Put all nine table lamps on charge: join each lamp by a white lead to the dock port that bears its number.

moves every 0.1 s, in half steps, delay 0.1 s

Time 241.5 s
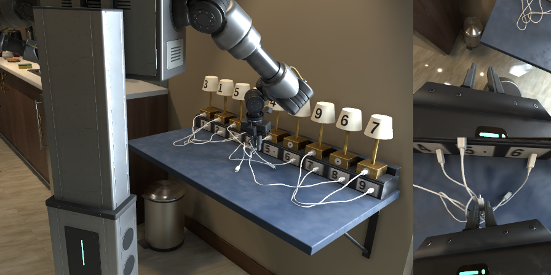C520 R556635605518595524581500441012e567563530 L386604629537582544577500436025e299529586

R503504512517534485500
R503502508513536489500
R502502502509538493500
R502502498504540494500
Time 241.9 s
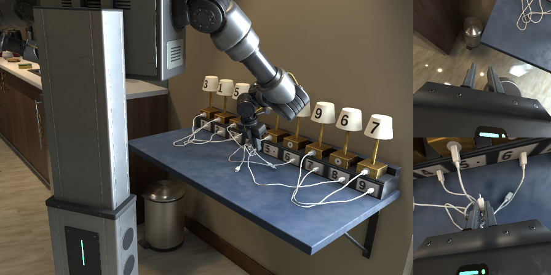C520 R556636607531591528567500426012e564566529 L386604629537582544577500436025e299529586

R502502496502542494500
R502500498502542494500
R502500498502542494500e439538513
R502500496500542494500
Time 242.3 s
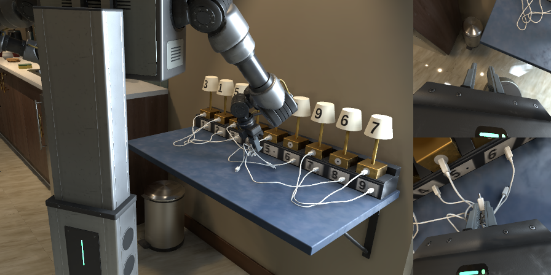C520 R557636607541589520544500410012e556572532 L386604629537582544577500436025e299529586

R502502494500540494500
R502500496500542494500e453522510
R502500496500540494500
R502500496500540496500
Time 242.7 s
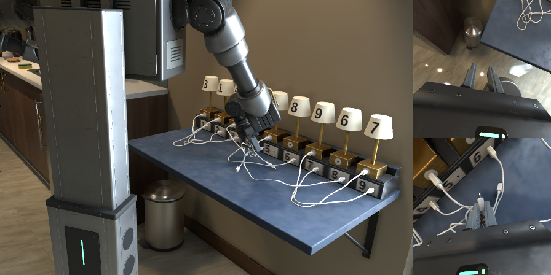C520 R557636606548587508517500401012e544578535 L386604629537582544577500436025e299528586

R502498496500540496500
R500500496500542496500
R498500496500542496500
R498500494500542498500
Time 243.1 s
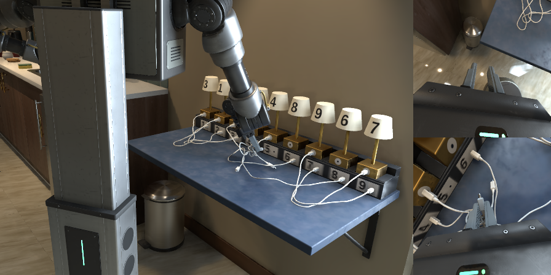C520 R558637605551586492485500401012e537580540 L386604629537582544577500436025e299528586

R498498494500540500500
R498498494500540500500
R498498494500540500500e487498515
R498500494500542500500
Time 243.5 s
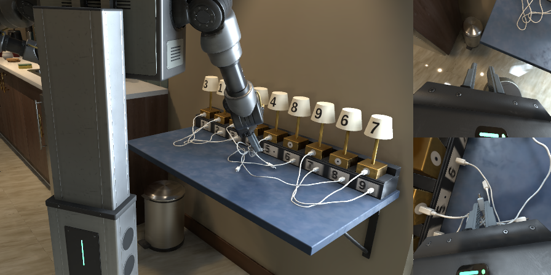C520 R557636604547586480461500408012e534579543 L386604629537582544577500436025e299528586

R498500494500542500500
R496500494502542498500
R501500488500540498500
R505500484500536500500
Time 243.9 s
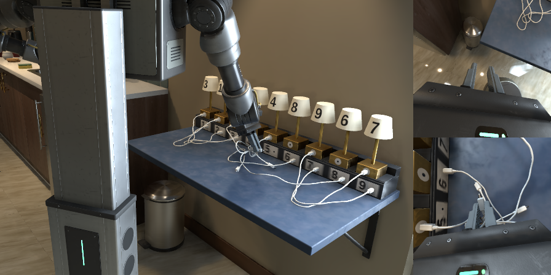C520 R557636603540586467437500423012e532578546 L386604629537582544577500436025e299528586

R514498473500524500500e506508480
R521500464
R517500469
hold
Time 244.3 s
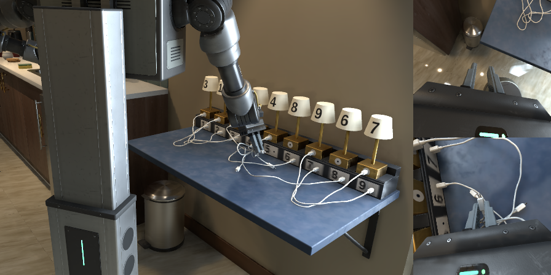C520 R560636597534586461424500435012e533580542 L386604629537582544577500436025e299528586

hold
hold
R509500489500498500500
R518498473500494500500
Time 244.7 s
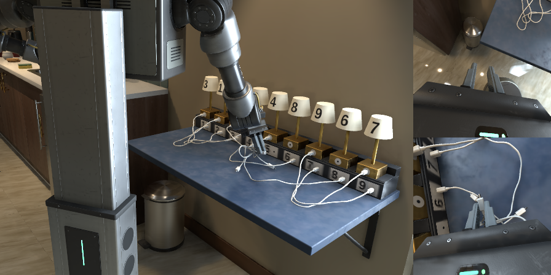C520 R560636597534586461424500435012e533580542 L386604629537582544577500436025e299528586

R527498460500490502500
R529496458502488502500
R531496458502488502500
R527498460500490500500
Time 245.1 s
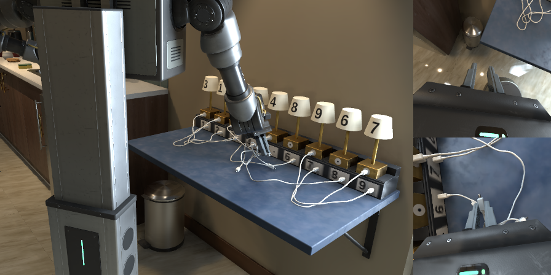C520 R565636589535586464429500430012e535583532 L386604629537582544577500436025e299528586

R527498462500490500500
R523498468500492500500
R516498479
hold
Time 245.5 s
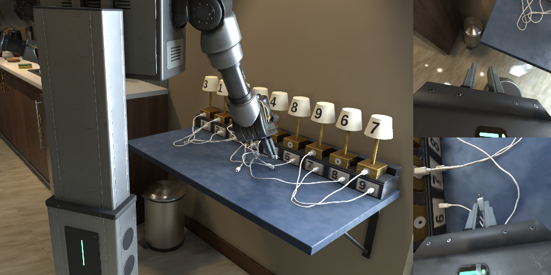C520 R569635583537587467433500426012e537585526 L386604629537582544577500436025e299528586

hold
hold
hold
hold
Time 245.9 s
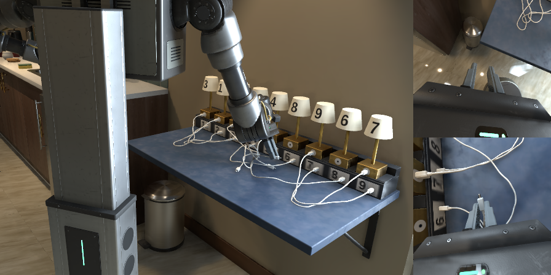C520 R570635582537586466433500426012e537585525 L386604629537582544577500436025e299528586

R502498504500486502500
R503496508502472502500
R503496510502462502500
R503496510502460504500
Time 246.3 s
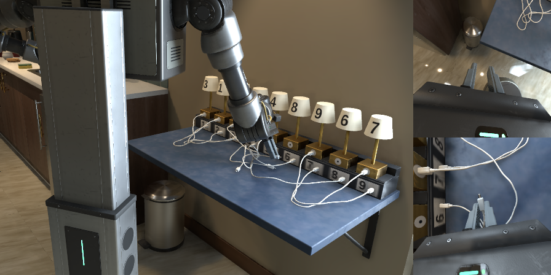C520 R571635583539587470440500420012e537585524 L386604629537582544577500436025e299528586

R505496512502458504500
R505494512504458504500
R505494512502458504500
R505494512502458506500
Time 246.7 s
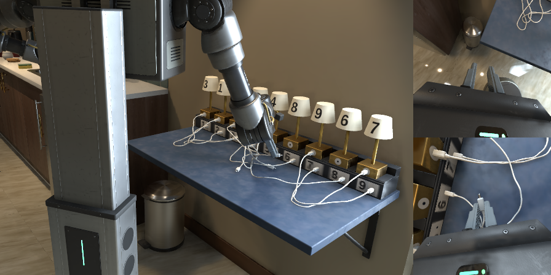C520 R571634586544588483464500407012e539585520 L386604629537582544577500436025e299528586

R505494514502460504500
R505496512502460504500
R505496512500458504500
R507496515500458506500
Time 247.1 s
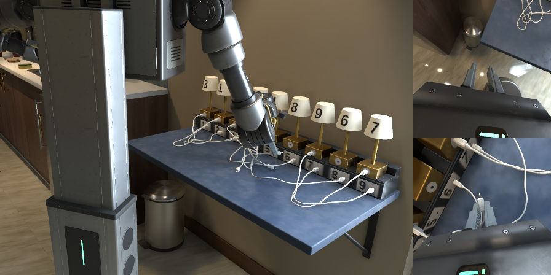C520 R572633588544590498495500400012e540586515 L386604629537582544577500436025e299528586

R508496521500458506500
R508498525500458506500e509494509
R510500527498458506500e515490515
R512500529498460506500e515490515
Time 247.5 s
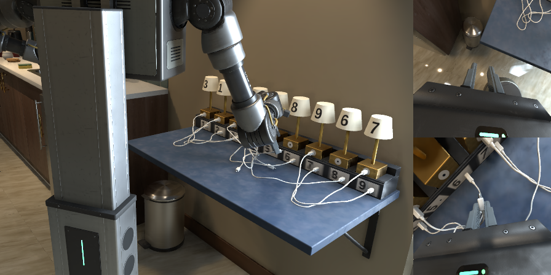C520 R574632593539591510524500403012e542584516 L386604629537582544577500436025e299528586

R512502527498460506500e515492515
R512500529500458506500
R512500529498458506500
R514502529498462506500
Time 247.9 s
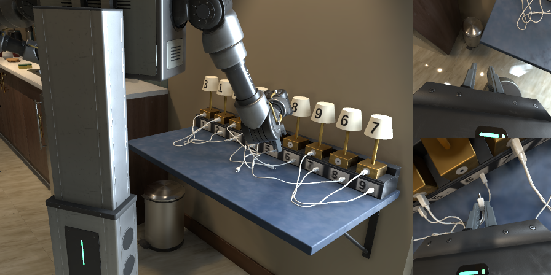C520 R576633598532593519551500414012e545582519 L386604629537582544577500436025e299528586

R523500534498472504500
R531500535498484502500
R526498524
R511500511500498500500
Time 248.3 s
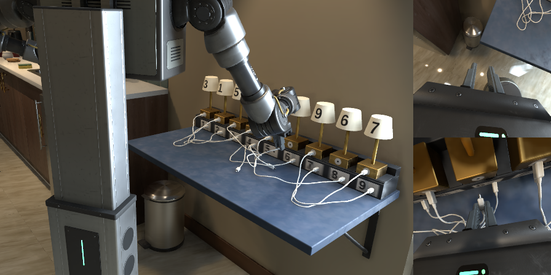C520 R580633604527594522564500423012e550579524 L386604629537582544577500436025e299528586

hold
hold
R500498498
R506498500
